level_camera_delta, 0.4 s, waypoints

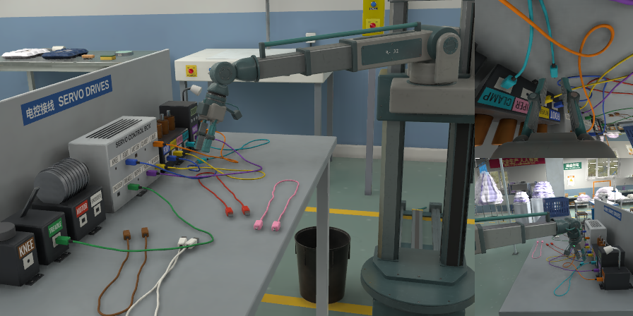R -123 486 1702, -30 93 -23, 60 0 -80, 26. Base. Camera 537, -1 30 96, 100 4 0

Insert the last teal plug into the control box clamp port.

R500531500500499500500
